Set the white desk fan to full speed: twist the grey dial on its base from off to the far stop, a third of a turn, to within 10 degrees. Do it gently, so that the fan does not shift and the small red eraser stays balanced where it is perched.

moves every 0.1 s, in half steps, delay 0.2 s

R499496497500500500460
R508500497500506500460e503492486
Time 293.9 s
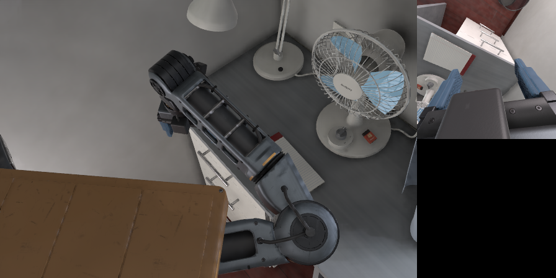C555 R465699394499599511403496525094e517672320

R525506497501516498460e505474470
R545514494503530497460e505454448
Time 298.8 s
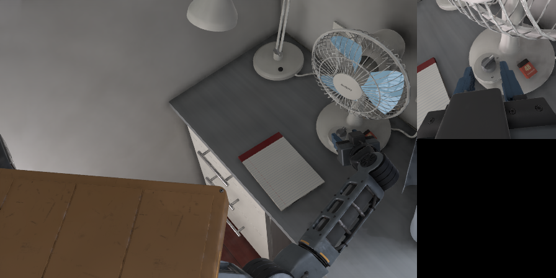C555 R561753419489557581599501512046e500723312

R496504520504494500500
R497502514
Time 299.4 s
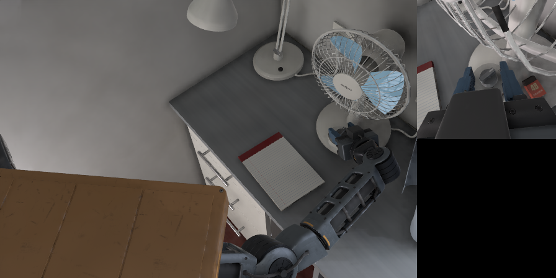C555 R560757428480553583597500523046e501719323

R497500501500502500497
R497502503
R497500501
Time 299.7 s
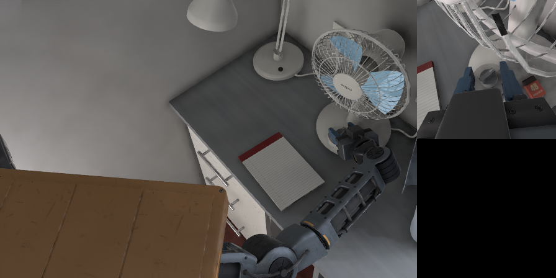C555 R560757428480553583597500523046e501719323

R498496499500500500497
R498496499500500500497
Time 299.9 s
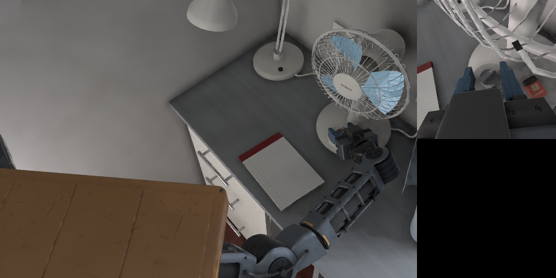C555 R560758428481553583597500522044e501719324

R498496499500500500497
R499496497500500500497
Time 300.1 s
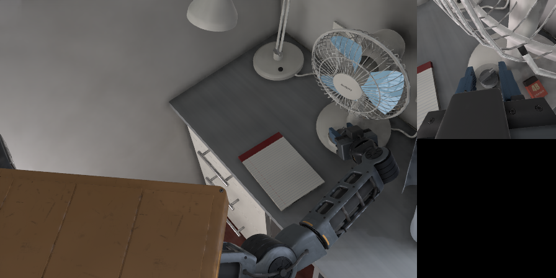C555 R560758428481553583598500522041e501719324

R499496497501500498497
R499496497501500498497
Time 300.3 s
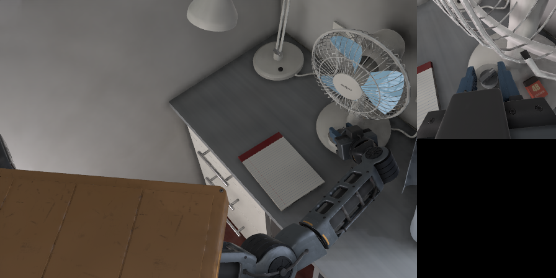C555 R560758428481553583598500522038e501719324

R498496499500500500497
R498494499500500500497
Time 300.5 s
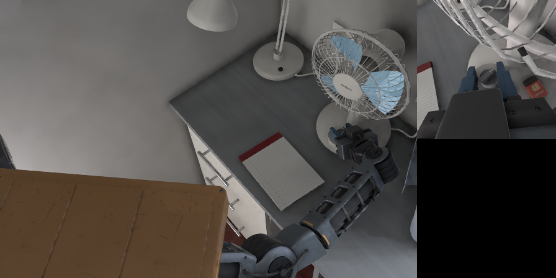C555 R560758428481553583597500522035e500720324

R498494499500500500497
R498496499500500500497
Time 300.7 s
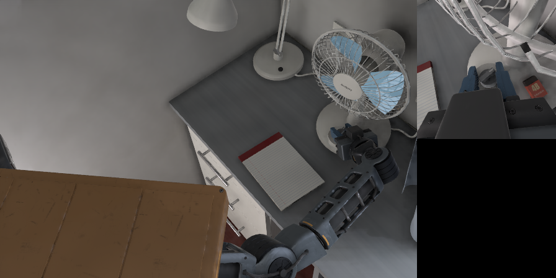C555 R560758428481553583597500522032e500720324

hold
hold
hold
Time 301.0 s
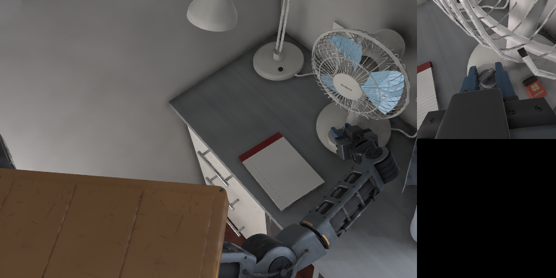C555 R560758428481553583598500522031e501719324

R498496499498506499500e500504485
R498496499496516499500e496514471
R500498500492526499500
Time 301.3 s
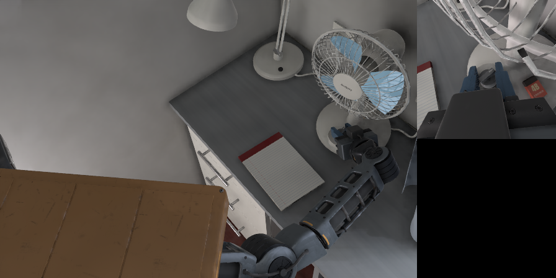C555 R560758428482553583598500522031e501719324

R501498498489534500500
R501498498491536501500
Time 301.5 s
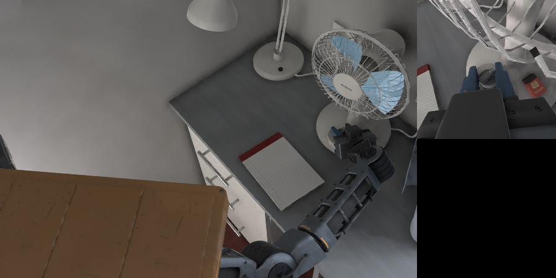C555 R560758428488555583599500514031e500721321

R501498498491536501500
R499498497491538501500
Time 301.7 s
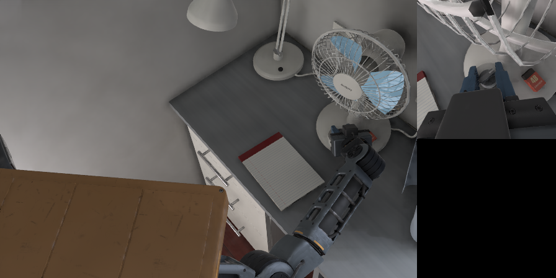C555 R561758428500559581600500500031e499723317

R499498497493538502500
R499498497495536502500
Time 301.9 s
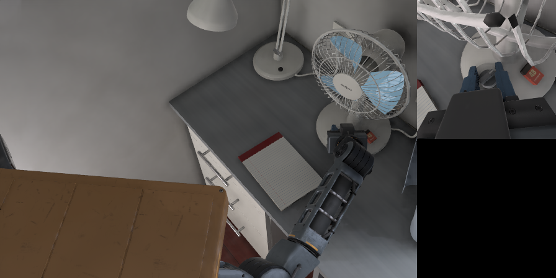C555 R561758428511561578599500486031e498726314

R499498497494536504500
R499498497496538505500
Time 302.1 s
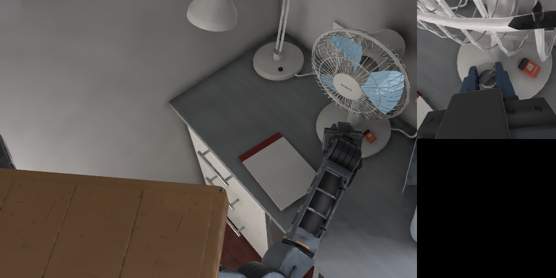C555 R562758428522563574596499472031e496728312

R499498497497538503500
R497498497497538503500e485516518
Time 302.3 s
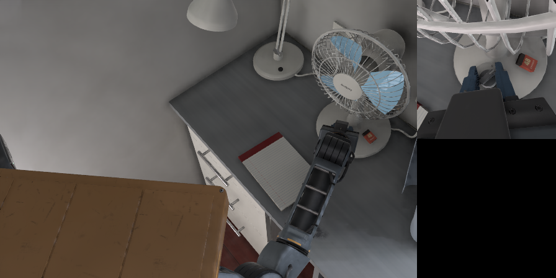C555 R562758428530564571592499462031e494730313

R497498497499538504500
R497498497499538504500
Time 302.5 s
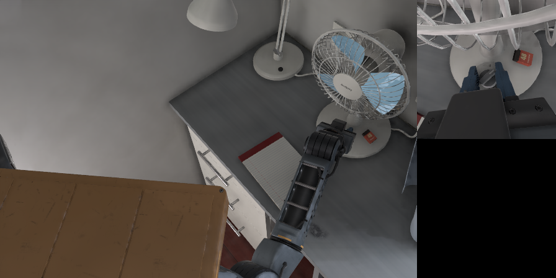C555 R562758428542566563584499446031e492732314

R497498497499538504500
R497498497499538502500
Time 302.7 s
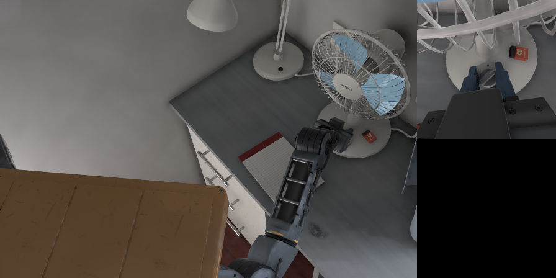C555 R563758428550566556575499434031e491734316

R497498497502538501500
R497498497502538501500
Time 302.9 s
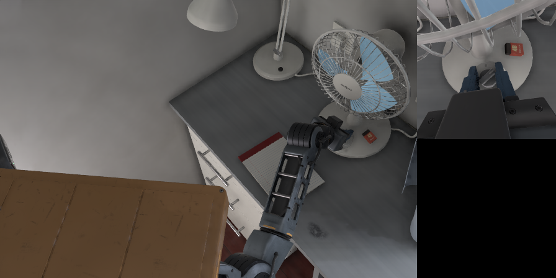C555 R563758427557567548564499424031e489735320

R497498497502538501500e495498535
R497498497503538499500
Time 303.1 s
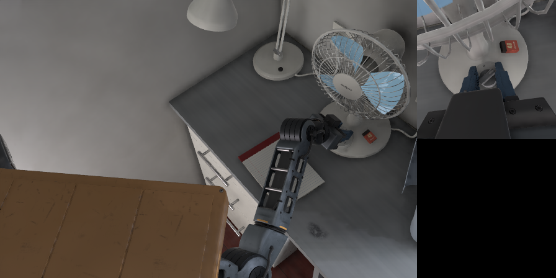C555 R563758427564566539553499415031e487736324

R497498497501538498500
R497498497501538498500
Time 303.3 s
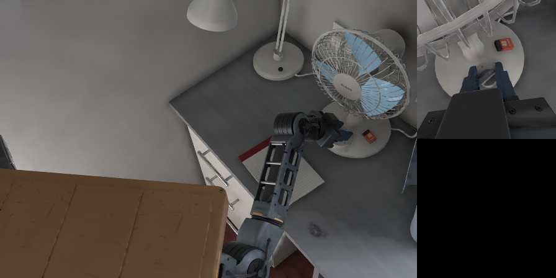C555 R563758426570565530540500408031e486736327

R497498497501536496500
R497498497502536494500
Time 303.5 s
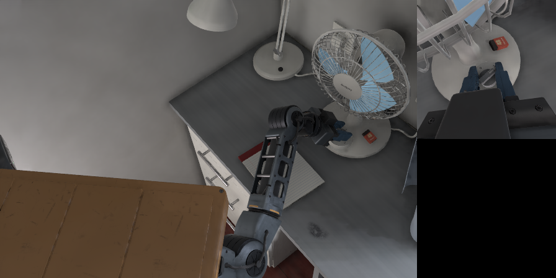C555 R564758426574564519526499403031e486736332

R497498497502538494500
R497498497500538494500
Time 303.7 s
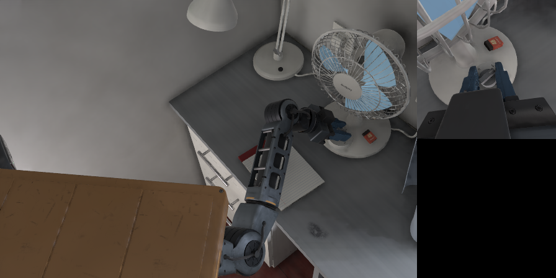C555 R564758426577563509512499401031e485735336

R497496497499538491500e498470555
R497496497499538491500
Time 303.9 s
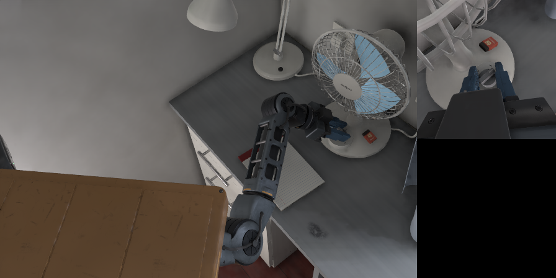C555 R563758425580560498498500400031e484733342

R497496497499536491500
R497496497498528493500
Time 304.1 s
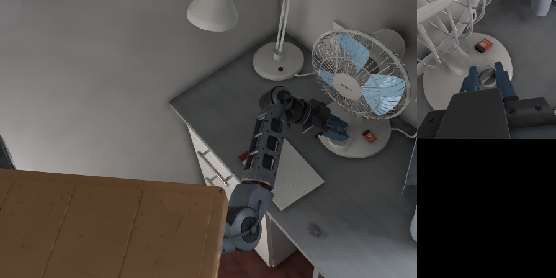C555 R563758425581557486483499401031e484730348

R497496497500520496500
R499496497499512497500
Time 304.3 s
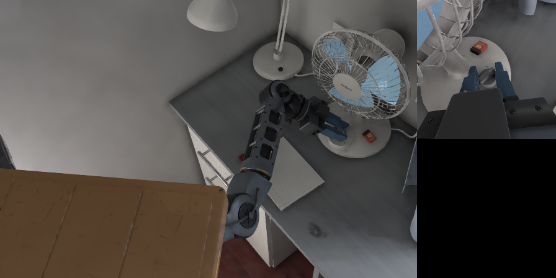C555 R563758425580554475471500404031e483726354

R499496497501504498500
hold
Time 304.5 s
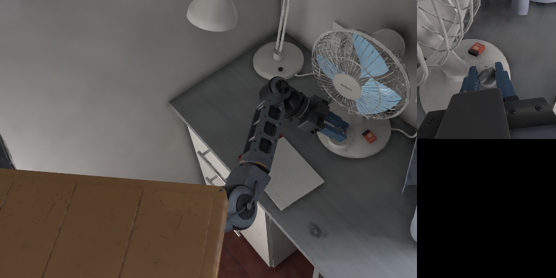C555 R563758425579553471466500406031e482724358

hold
hold
